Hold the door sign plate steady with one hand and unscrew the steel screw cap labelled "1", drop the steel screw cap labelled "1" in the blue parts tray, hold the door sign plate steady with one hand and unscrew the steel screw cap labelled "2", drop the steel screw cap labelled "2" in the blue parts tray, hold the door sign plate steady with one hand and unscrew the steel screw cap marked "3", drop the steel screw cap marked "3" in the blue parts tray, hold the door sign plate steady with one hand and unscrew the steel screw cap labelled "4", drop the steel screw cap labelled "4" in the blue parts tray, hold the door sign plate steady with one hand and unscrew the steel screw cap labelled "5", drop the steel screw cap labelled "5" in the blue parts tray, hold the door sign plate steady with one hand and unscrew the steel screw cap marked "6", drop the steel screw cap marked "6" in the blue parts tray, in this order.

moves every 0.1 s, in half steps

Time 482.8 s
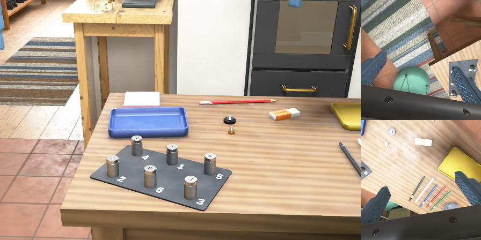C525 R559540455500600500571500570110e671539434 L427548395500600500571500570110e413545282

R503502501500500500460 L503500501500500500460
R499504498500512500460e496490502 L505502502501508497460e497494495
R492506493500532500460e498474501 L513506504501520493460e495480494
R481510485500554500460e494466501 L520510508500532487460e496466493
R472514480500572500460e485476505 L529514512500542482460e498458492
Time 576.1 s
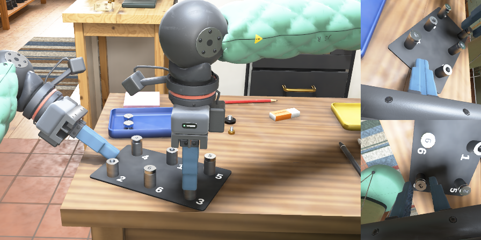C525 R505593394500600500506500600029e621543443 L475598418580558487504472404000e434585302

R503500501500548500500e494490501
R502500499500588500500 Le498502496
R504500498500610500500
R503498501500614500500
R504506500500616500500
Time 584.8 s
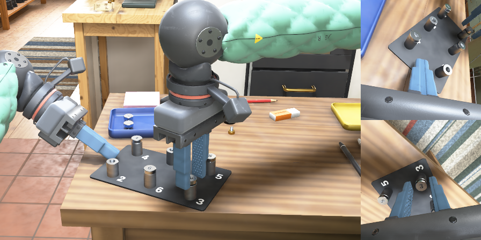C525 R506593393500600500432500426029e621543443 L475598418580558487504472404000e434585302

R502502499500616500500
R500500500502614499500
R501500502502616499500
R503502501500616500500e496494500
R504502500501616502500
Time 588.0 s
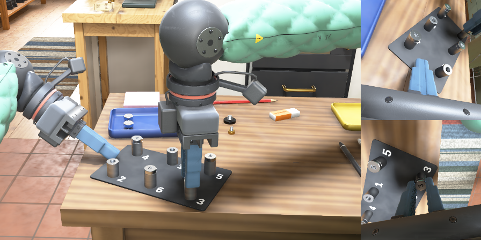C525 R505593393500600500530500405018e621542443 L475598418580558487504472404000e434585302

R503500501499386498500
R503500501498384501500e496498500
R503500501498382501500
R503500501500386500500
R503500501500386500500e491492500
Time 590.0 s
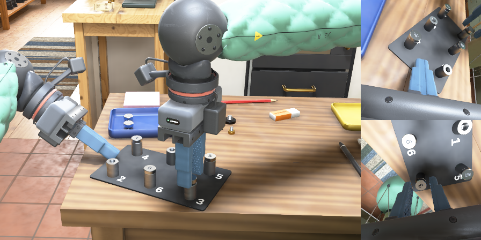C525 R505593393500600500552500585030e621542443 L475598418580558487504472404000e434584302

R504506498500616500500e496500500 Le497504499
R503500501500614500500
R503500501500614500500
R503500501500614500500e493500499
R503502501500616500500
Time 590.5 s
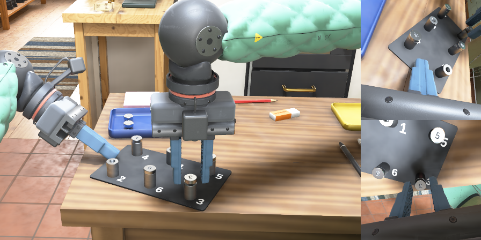C525 R506593393501600500600499499030e621543443 L475598418580558487504472404000e434585302

R503502501500618500500e493496499
R502504499502616499500
R500500500502616499500e493494499 Le496502497
R502500499501616502500
R503500501501618502500
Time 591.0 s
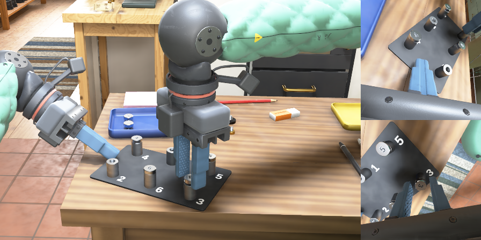C525 R506593393500600500548500412030e621543443 L475598418580558487504472404000e434585302

R503502501500616500500e494496501 Le496500497
R503502501500614500500 Le499506498
R503502501500614500500
R503502501500616500500
R503502501502614499500e491498500
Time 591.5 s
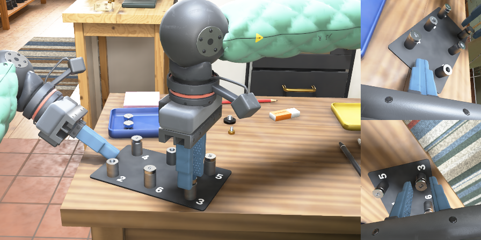C525 R506593393500600499458499409030e622543443 L475598418580558487504472404000e434585302

R502502499502614499500
R502502499500616500500e491492500
R502502499500616500500
R503500501500616500500
R503498501500616500500
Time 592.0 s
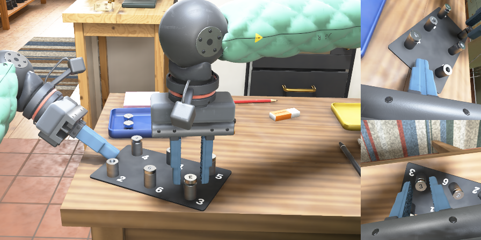C525 R505593393500600500400500501030e621543443 L475598418580558487504472404000e434586302

R503502501500614500500
R503502501500614500500e493492499
R502502499500590500500
R502502499500544500500
R502504499500512500500
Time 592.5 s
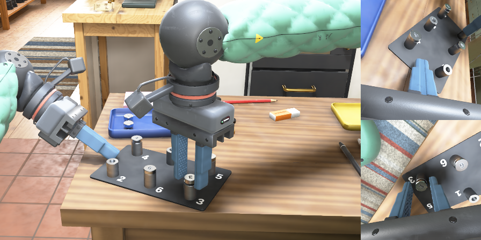C525 R506593393500600500426500567030e621542443 L475598418580558487504472404000e434585302

hold
hold
R503502501500500500471
hold
hold
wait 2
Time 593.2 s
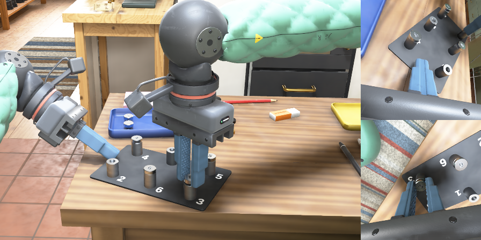C525 R505593393500600500426500567018e621542443 L475598418580558487504472404000e434585302

hold
R503500501500474500500
R503500501500430500500
R503500501500398500500
R503500501500388500500e494494501
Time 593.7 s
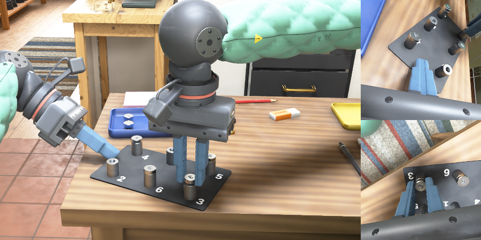C525 R505593393500600500402500521018e621543443 L475598418580558487504472404000e434585302

R503500501500386500500
R503500501500382500500
R503500501498384501500e496496500
R503500501498386501500
R502500499500386500500
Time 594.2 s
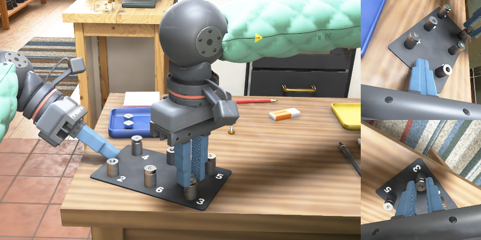C525 R506593393500600500425500434018e621542443 L475598418580558487504472404000e434585302

R502500499500382500500
R502500499498386501500e496498500
R503500501498382501500 Le500502496
R503500501498384501500e496492500
R502502499498386501500
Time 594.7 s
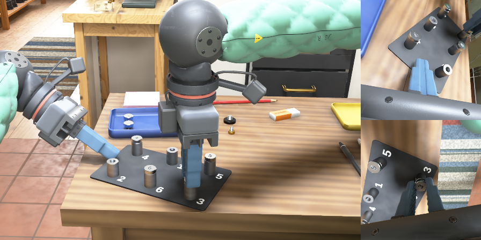C525 R506593393500600500520500402018e621543443 L475598418580558487504472404000e434585302

R502500499500386500500
R502500499500382500500
R503500501498382501500e493496499
R503500501498384501500
R503500501498384501500
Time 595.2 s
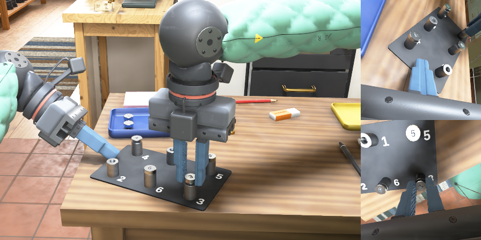C525 R506593393500600500597500477018e621543443 L475598418580558487504472404000e434585302

R503500501498384501500e493498499
R502500499500382500500
R502500499500382500500
R502500499498386501500e493498499
R503500501498386501500
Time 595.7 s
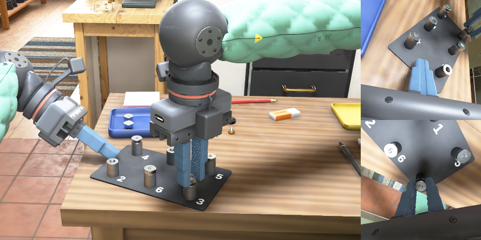C525 R506593393500600500568500573018e621543443 L475598418580558486504472404000e435585302

R503500501500384500500
R503500501500386500500e494496501
R502500499500412500514
R503500501500454500512
hold
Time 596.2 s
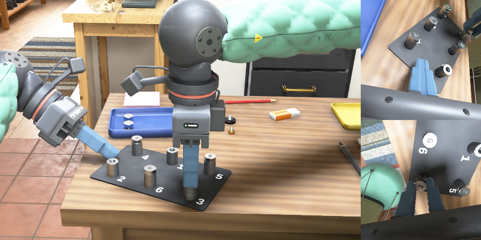C525 R506593393500600500502500600030e621543443 L475598418580558486504472404000e434585302

hold
hold
R502502499
R502502499500526500500
R502502499500570500500
R503502501500602500500e496498500
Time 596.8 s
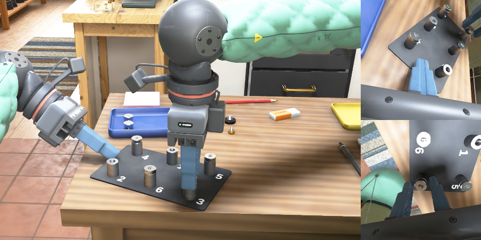C525 R506593393501600500515500599030e621543443 L475598418580558487504472404000e434585302

R503502501500614500500
R503500501501618502500e496490500
R502502499501614502500
R503500501500616500500
R503500501500616500500
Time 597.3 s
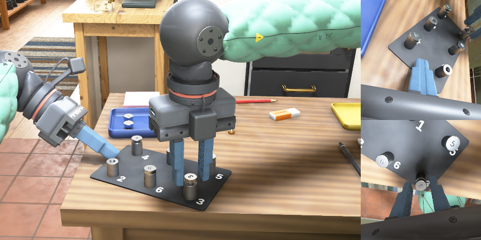C525 R506593393500600500596500529030e621543443 L475598418580558486504472404000e434586302

R503502501500616500500e493498499
R502502499500614500500
R502502499500614500500e494494501
R502504499500614500500
R503498501500618500500
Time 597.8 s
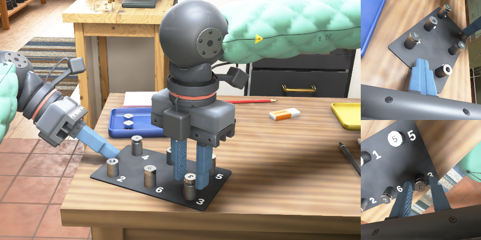C525 R506593393500600500573499432030e621543443 L475598418580558487504472404000e434586302

R501496502500616500500e493494499
R503504501502616499500
R503504501502616499500
R504506498500616500500e494498501
R503500501501614502500
